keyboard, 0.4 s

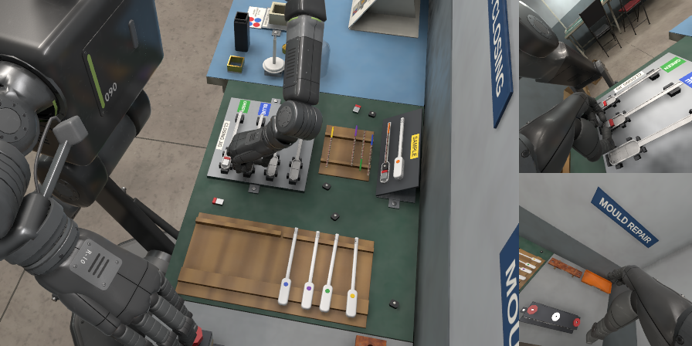R -133 609 272, 0 100 0, 93 0 -35, 96, tips 15 -12 123, 21 106 124, 4 106 125, -13 107 122, -28 104 102. L -24 1076 835, 1 100 5, 99 0 -17, 3, tips 17 -34 107, 18 -61 108, 6 -43 74, -9 -40 66, -22 -39 59. Base. Camera 1102, 0 80 60, 100 0 0

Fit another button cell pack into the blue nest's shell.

L> d4 f3 s2 k2 e1 x3 thumb 0 -3 0 index 0 1 0
